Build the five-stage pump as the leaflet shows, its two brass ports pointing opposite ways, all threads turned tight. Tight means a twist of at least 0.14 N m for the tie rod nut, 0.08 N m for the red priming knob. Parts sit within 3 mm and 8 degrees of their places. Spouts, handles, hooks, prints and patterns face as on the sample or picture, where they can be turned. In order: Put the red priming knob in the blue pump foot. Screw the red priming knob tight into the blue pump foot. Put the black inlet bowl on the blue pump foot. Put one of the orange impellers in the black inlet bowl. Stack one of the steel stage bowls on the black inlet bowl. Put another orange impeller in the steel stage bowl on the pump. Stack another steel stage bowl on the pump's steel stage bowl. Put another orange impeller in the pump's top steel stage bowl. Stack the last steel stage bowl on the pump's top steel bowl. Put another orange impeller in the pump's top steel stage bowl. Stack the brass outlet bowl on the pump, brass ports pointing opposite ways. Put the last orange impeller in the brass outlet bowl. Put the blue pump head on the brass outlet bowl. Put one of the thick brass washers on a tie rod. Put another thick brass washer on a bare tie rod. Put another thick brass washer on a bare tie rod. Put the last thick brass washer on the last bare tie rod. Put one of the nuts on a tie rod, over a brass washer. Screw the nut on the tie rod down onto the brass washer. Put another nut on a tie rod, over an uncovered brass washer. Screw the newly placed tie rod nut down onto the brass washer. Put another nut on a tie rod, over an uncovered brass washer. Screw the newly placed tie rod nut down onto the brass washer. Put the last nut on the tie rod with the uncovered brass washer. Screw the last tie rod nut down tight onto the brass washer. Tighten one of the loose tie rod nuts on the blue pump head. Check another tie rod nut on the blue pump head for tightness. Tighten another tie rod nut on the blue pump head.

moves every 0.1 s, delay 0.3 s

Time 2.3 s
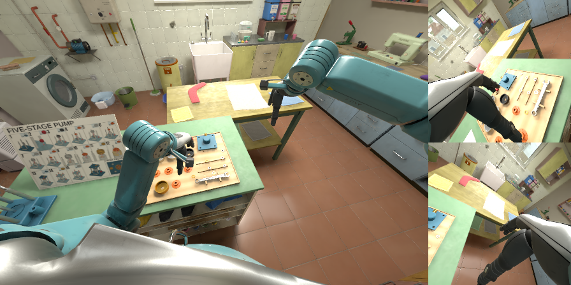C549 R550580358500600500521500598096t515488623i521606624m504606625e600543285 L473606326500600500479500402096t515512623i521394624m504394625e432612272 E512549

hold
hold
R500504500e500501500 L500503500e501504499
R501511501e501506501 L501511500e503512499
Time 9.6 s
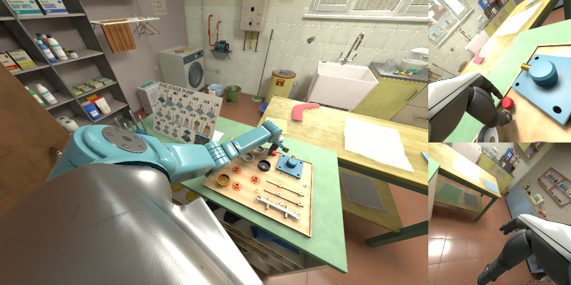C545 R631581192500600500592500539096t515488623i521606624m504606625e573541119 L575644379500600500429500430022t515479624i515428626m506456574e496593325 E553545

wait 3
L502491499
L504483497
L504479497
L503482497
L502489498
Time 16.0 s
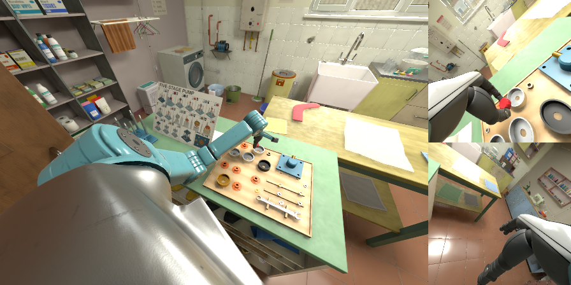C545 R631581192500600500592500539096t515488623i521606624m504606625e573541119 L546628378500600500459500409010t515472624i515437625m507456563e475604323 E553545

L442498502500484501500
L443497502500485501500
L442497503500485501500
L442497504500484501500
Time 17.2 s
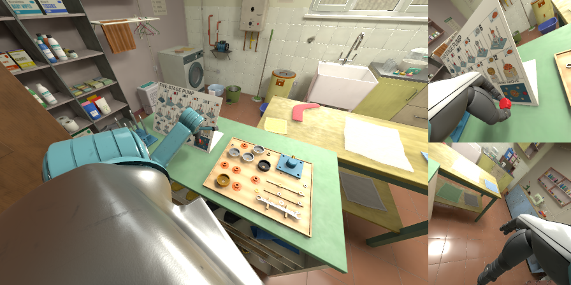C545 R631582192500600500592500539096t515488623i521606624m504606625e573541120 L473625381501600500524500403011t515472624i515437625m507455563e434608308 E553545

L443498507500485500500
L444497507500485500500
L444497507500484501500e488493499
L444497509500485501500e487492502
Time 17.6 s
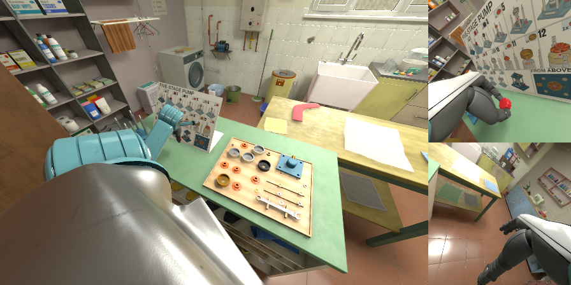C545 R631582192500600500592500539096t515488623i521606624m504606625e573541120 L449623384500600500545500411011t515472624i515437625m507455563e428606304 E553545

L444498510500486501500e489492505
L450503512500489501500e492492506
L459509515501493501500e494493507
L469512515501497501500e496494507
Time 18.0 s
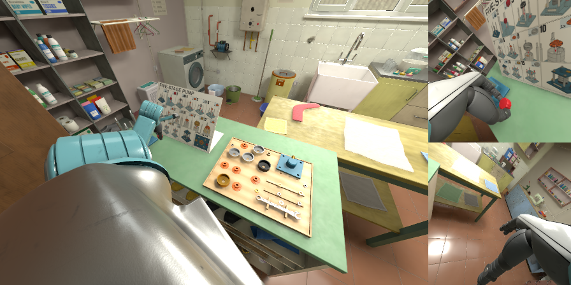C545 R631582193500600500592500539096t515488623i521606624m504606625e573541120 L425622387501600500564499423011t515472624i515437625m507455563e423603303 E553545

L479511513e497495506
L488508509
L495504504
hold
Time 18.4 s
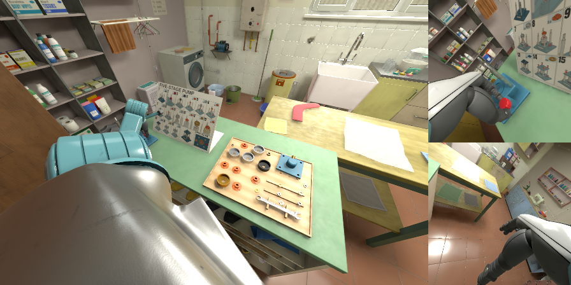C545 R631582192500600500592500539096t515488623i521606624m504606625e573541120 L407625393500600500572500431011t515472624i515437625m507455563e420600306 E553545

L500500501
hold
L500500500
hold
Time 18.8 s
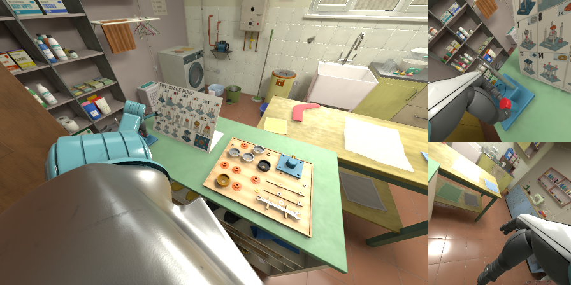C545 R631582193500600500592500539096t515488623i521606624m504606625e573541120 L403627395500600500572500430011t515472624i515437625m507455563e420600307 E553545

hold
hold
L495505502
L490511504500499500500
L488513505
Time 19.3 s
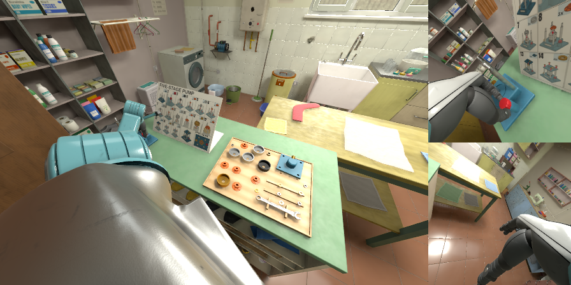C545 R631582193500600500592500539096t515488623i521606624m504606625e573541120 L403627395500600500572500430011t515472624i515437625m507455563e420600307 E553545

L490512504
L494510502
L498508501
L500507500
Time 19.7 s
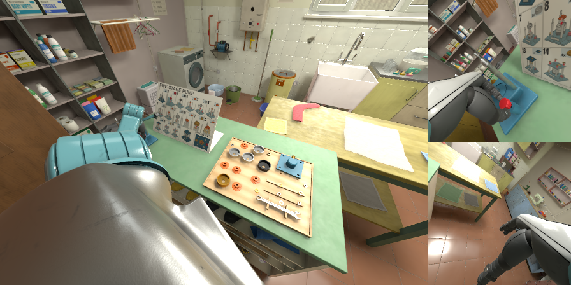C545 R631582193500600500592500539096t515488623i521606624m504606625e573541120 L400631397500600500573500431011t515472624i515437625m507455563e420599308 E553545

L500506500
hold
L500501500
hold
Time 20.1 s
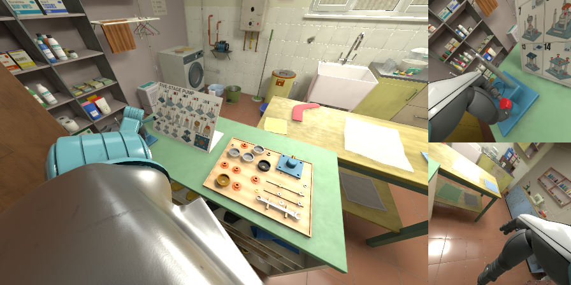C545 R631582193500600500592500539096t515488623i521606624m504606625e573541120 L399635397500600500572500431011t515472624i515437625m507455563e420600308 E553545

hold
Lt500495499i501505499
Lt500499500i500501500
Lt500501500i500499500
Lt500502500i500498500
Lt500502500i500498500
Lt500503500i500497500
Lt500504500i500495500m500501504
Lt500502500i500495500m500501506
Lt500501500
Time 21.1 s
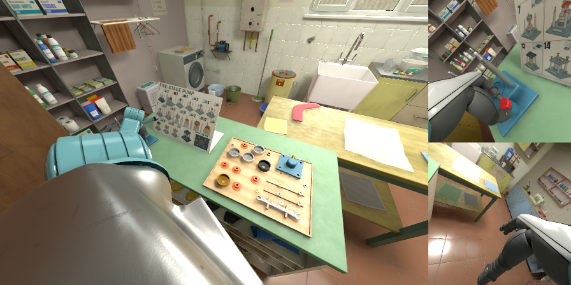C545 R631582193500600500592500539096t515488623i521606624m504606625e573541120 L399635397500600500572500431015t515475624i516435626m507455563e420600308 E553545

Lm500500506
Lm500500506
hold
hold
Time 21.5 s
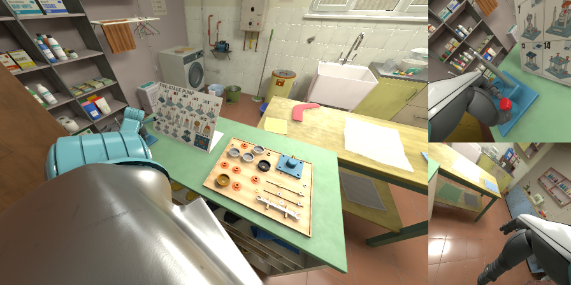C545 R631582193500600500592500539096t515488623i521606624m504606625e573541120 L399635397500600500572500431019t515477624i515429626m507456568e420600308 E553545

L504501493
L508502489m500500501
L511502496
L511501508
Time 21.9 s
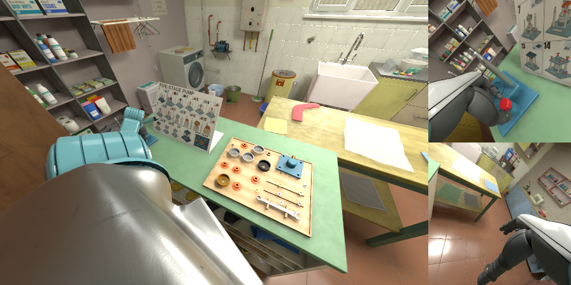C545 R631582193500600500592500539096t515488623i521606624m504606625e573541120 L399635397500600500572500431019t515477624i516429626m507456573e420600308 E553545

L501501516i500506499
L488501517i500507499
L482500506
L486500492i500501500
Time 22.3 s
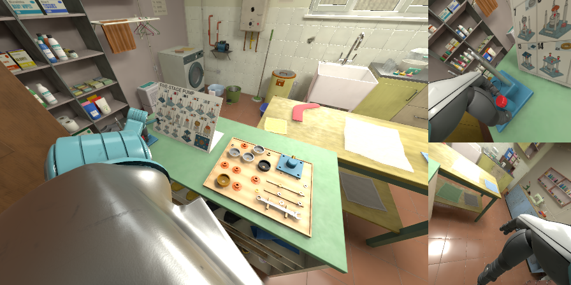C545 R631582193500600500592500539096t515488623i521606624m504606625e573541120 L402636397500600500573501431021t515477624i515425626m507456574e422601307 E553545

L499500484i500499500
L512500483t498495499
L518500495
L514500508t500499500
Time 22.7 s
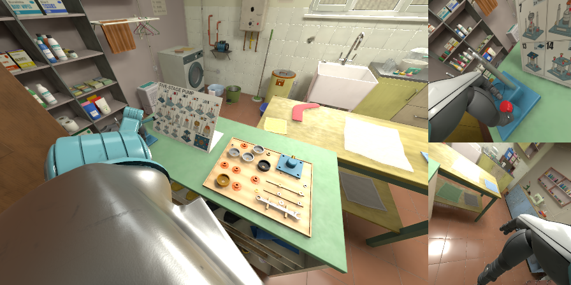C545 R631582193500600500592500539096t515488623i521606624m504606625e573541120 L397636398500600500573500431022t516480625i515430625m507456574e420599309 E553545

L502501516i501504500
L488501517t500501500i501506499e495489515
L482499506i501503500
L485499492i500501500
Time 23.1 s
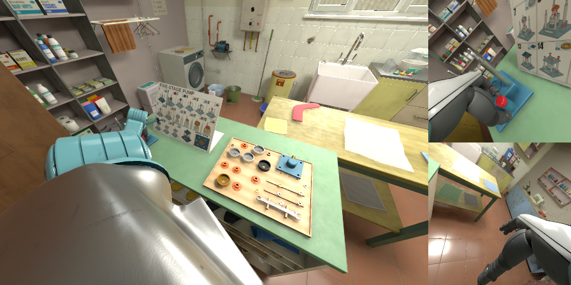C545 R631582193500600500592500539096t515488623i521606624m504606625e573541120 L402636397500600500573501431021t515477624i514425626m507456574e422602307 E553545

L499500484
L513500483t498494499
L518500494t499497500
L514500508t500499500
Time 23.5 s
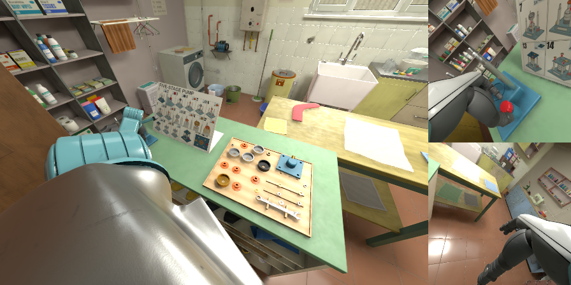C545 R631582193500600500592500539096t515488623i521606624m504606625e573541120 L397636398500600500573500431023t516481625i515429625m507456574e420599309 E553545

L502500517
L488500517i501506499
L482500505
L486500492i500501500
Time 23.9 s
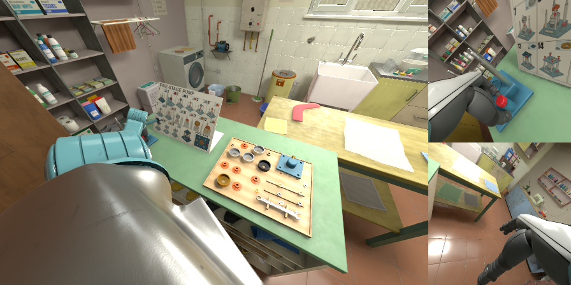C545 R631582193500600500592500539096t515488623i521606624m504606625e573541120 L402636397500600500573501431021t515477624i514425626m507456574e422601307 E553545

L499500484
L512500484t498495499i500499500
L518500495t499498500
L514500507
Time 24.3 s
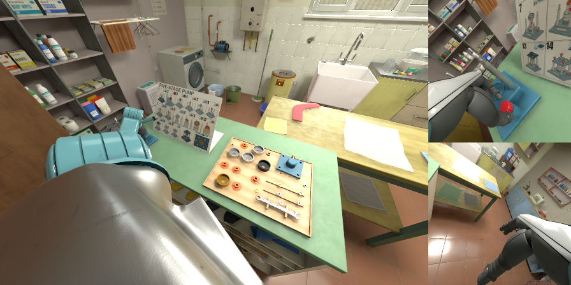C545 R631582193500600500592500539096t515488623i521606624m504606625e573541120 L397636398500600500573500431022t516480625i515430625m507456574e420599309 E553545

L501501516i501504500
L488501517i501507500
L482499506i500503500
L486499492
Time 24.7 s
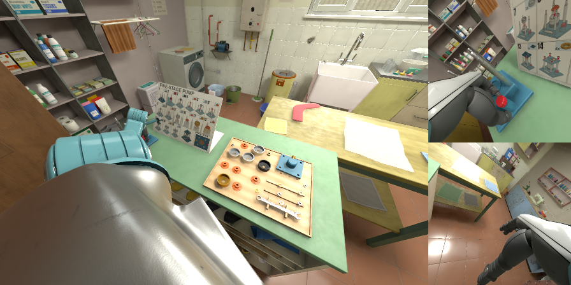C545 R631582193500600500592500539096t515488623i521606624m504606625e573541120 L402636397500600500573501431021t515477624i514425625m507456574e422602307 E553545

L499500484e494505484
L512500483t498495499e499507483
L518500494t500498500
L514500508
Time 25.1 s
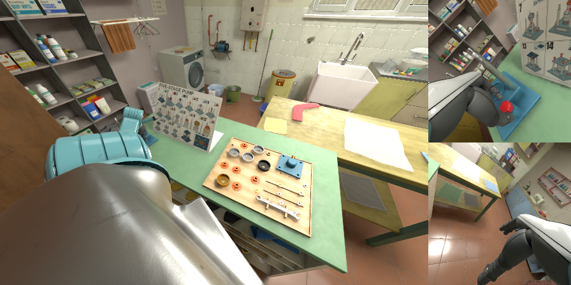C545 R631582193500600500592500539096t515488623i521606624m504606625e573541120 L397636398500600500573500431022t516480625i515430625m507456574e421599309 E553545

L502501517
L488500517i501506499
L482500505
L486500492i500501500
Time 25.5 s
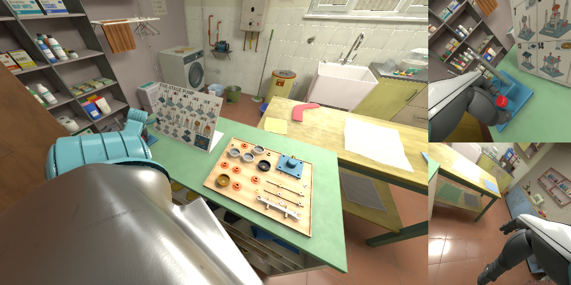C545 R631582193500600500592500539096t515488623i521606624m504606625e573541120 L402636397500600500573501431021t515477625i514425626m507456574e422601307 E553545

L499500484
L512500484t498495499i500499500
L518500494t499498499
L514500507
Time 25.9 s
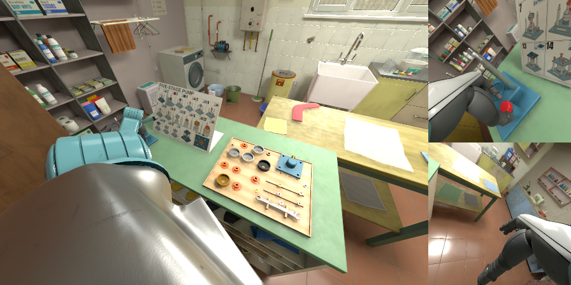C545 R631582193500600500592500539096t515488623i521606624m504606625e573541120 L397636398500600500573500431022t516480625i515430625m507456574e420599309 E553545

L502501516t500501500i501504500
L488501517i501507499
L482499506
L484499494i500501500
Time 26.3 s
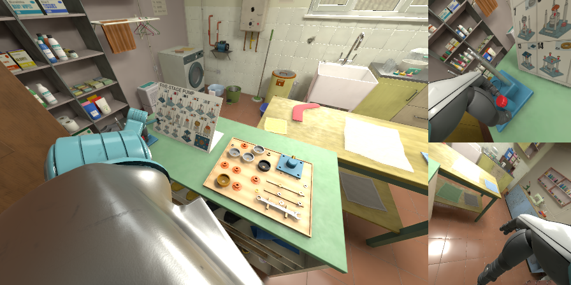C545 R631582193500600500592500539096t515488623i521606624m504606625e573541120 L402636397500600500573501431021t515476624i514425625m507456574e422602307 E553545

L489500492t498496500
Lt498494499
L499500500t499494499
Lt500494499
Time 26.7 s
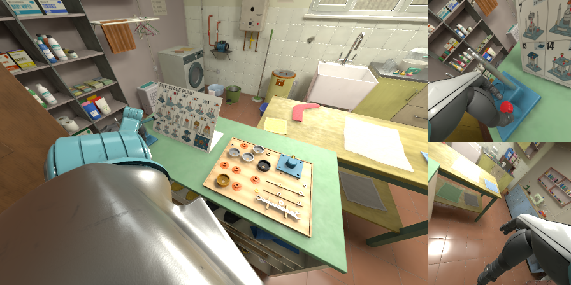C545 R631582193500600500592500539096t515488623i521606624m504606625e573541120 L396636398500600500573500431024t516482625i515430625m507456574e421599310 E553545

L501500499t500494499
L509500492t501494499
L518500487t501494499
L519500495t501499500
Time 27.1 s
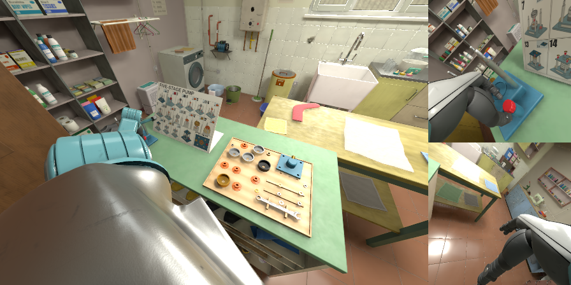C545 R631582193500600500592500539096t515488623i521606624m504606625e573541120 L396636398500600500572500431021t514479625i515429625m507456574e420599309 E553545

L514500508t500502501e502499508
L501500517t500503501
L488500517i501507499
L482500505i500503500
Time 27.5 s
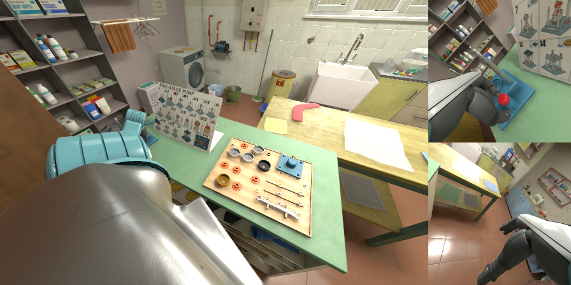C545 R631582193500600500592500539096t515488623i521606624m504606625e573541120 L401636395499600501573501431019t515474624i514424626m507456574e422602306 E553545

L485500492i500501500
L498500484i500499500
L513500484t498495499
L519501494
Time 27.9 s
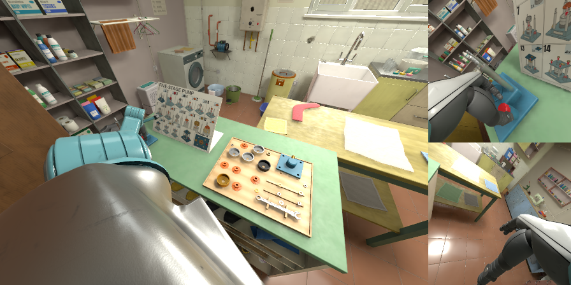C545 R631581192500600500592500539096t515488623i521606624m504606625e573541120 L397636399500600500573500431023t517481625i515430625m507456574e421599310 E553545

L514500507t500499500
L501501516i501505500
L488501517t500501500i501507500
L482500506
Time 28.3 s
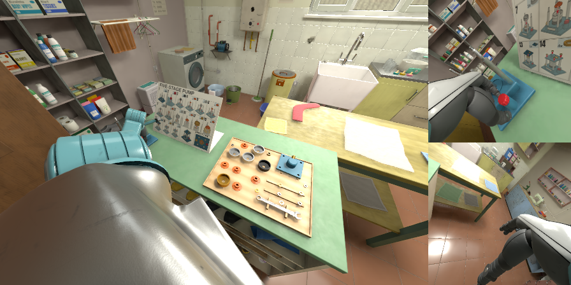C545 R631581192500600500592500539096t515488623i521606624m504606625e573541120 L401636395499600501573501431021t515476624i514424626m507456574e422602306 E553545

L486499492i500501500
L499499483i500499500
L512500483t498495499
L518500495
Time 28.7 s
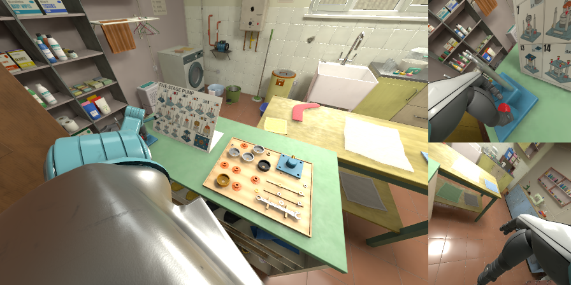C545 R631581192500600500592500539096t515488623i521606624m504606625e573541119 L397636399500600500572500431023t517482625i515430626m507456574e421599310 E553545

L514500508t500499500
L502501517
L488501517i501507499
L482499506i500503499
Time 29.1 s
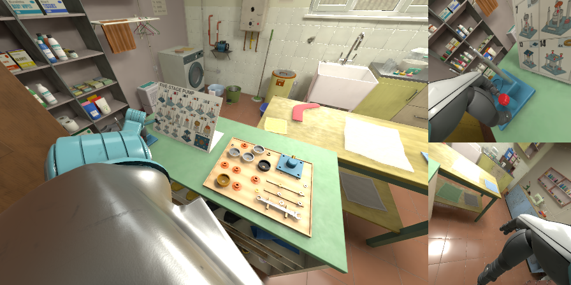C545 R631581192500600500592500539096t515488623i521606624m504606625e573541120 L401636395499600500573501431022t515477624i514424626m507456574e422602306 E553545

L485499492e491497492
L499500483
L512500483t498495499i500499500
L518500495
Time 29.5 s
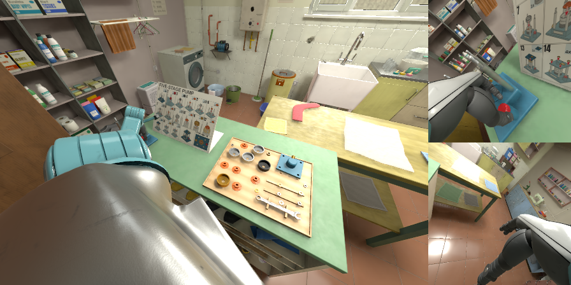C545 R631582192500600500592500539096t515488623i521606624m504606625e573541119 L398636399500600500572500431023t517481625i515430625m507456574e422599311 E553545

L514500508t500499500
L502501516i501504500
L488500517i501506500
L482499506
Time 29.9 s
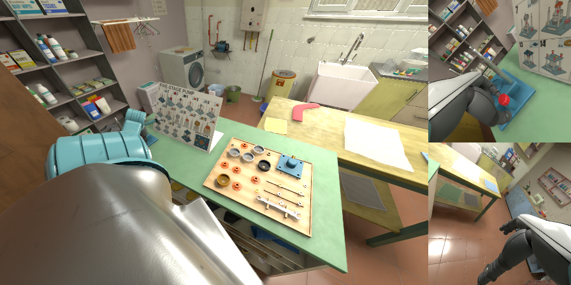C545 R631582193500600500592500539096t515488623i521606624m504606625e573541120 L401636395499600500573501431021t515477624i514424625m507456574e422602306 E553545

L486499492i500501500
L498500483
L512501483t498495499
L518501495
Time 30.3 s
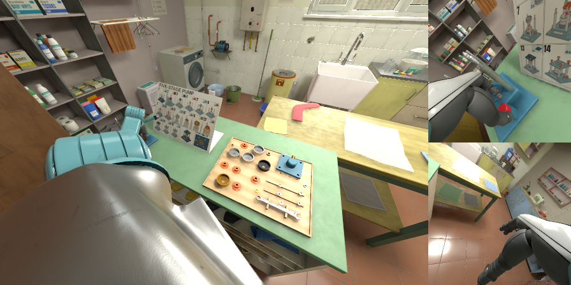C545 R631582192500600500592500539096t515488623i521606624m504606625e573541120 L398636399500600500572500431023t517481625i515430625m507456574e421599311 E553545

L514500508t499500500
L502500516t500501500
L488500516i501506499
L482499506
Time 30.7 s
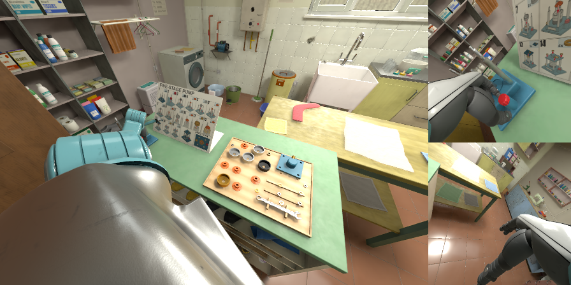C545 R631582193500600500592500539096t515488623i521606624m504606625e573541120 L401636395499600501573501431021t515476624i514424626m507456574e422602306 E553545

L486500493i500501500
L499500484t498496500
L512500483t498494499i500499500e499508483
L518500494t499497500
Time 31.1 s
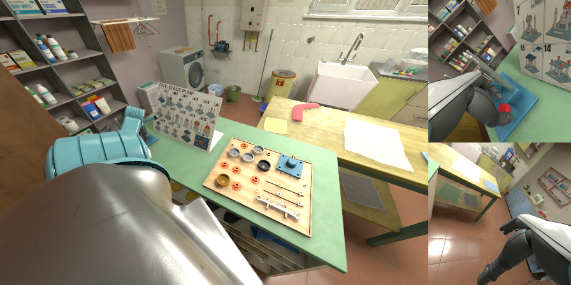C545 R631582192500600500592500539096t515488623i521606624m504606625e573541120 L398636399500600500572500431023t517482625i515430625m507456574e422599311 E553545

L514500507t500499500
L502501517t500501500i500504500
L488501517i501507500
L482500506i500503500
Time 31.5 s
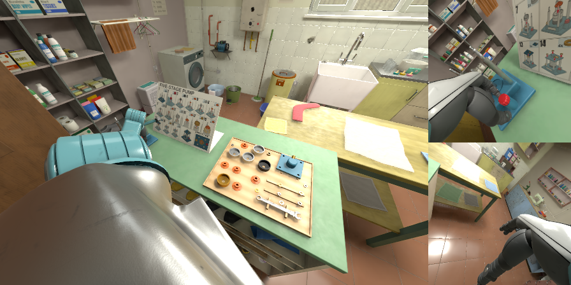C545 R631581193500600500592500539096t515488623i521606624m504606625e573541120 L401636395499600500573501431021t515476624i514424626m507456574e421602306 E553545

L484499494i500501500
L489499492t499496500
L495500496t498494500
Lt499493500
